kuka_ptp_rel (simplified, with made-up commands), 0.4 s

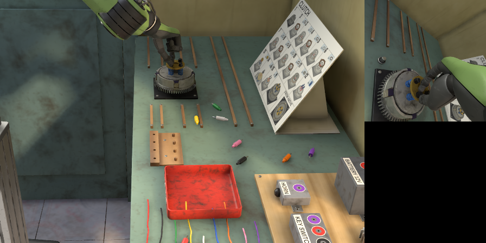R joints -20 46 100 -61 49, 354 -506 109, -15 -31 -94, 85 -53 4, 0, tips 15 38 123, 24 56 125, 7 45 63, -10 43 56. Torso joints 917. Base. Camera -1139 -620 814, 85 4 -53, 7 -100 3

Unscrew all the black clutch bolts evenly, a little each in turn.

PTP_REL {A1 -0.72, A2 0.55, A3 0.27, A4 0.36, A5 0.87}
SET_thumb({thumb_x -0.9, thumb_y -7.4, thumb_z 4.0})
SET_index({index_x -0.8, index_y 5.0, index_z 2.8})
SET_middle({middle_x 0.1, middle_y -1.0, middle_z 2.3})
SET_ring({ring_x 0.0, ring_y -1.1, ring_z 2.0})
SET_base({forward 0.1, left 0.0, turn_left 0.09})
